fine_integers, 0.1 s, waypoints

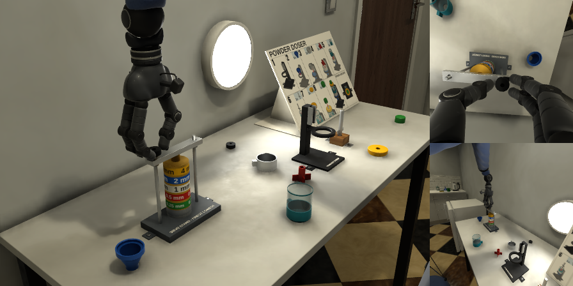R 745 85 209, 0 0 -100, -16 99 0, 30, tips 0 -27 176, 15 26 178, -15 26 178. Base. Camera -2 564 604, 69 -60 -41, -66 -75 -2
74514,8491,20851,2448,-31279,-35,3012,0,-2693,17621,1517,2567,17778,-1517,2570,17772,0,0,0

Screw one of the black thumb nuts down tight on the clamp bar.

74513,8511,20863,11717,-29070,-28,3025,0,-2704,17618,1517,2579,17772,-1517,2536,17763,-2,3,2
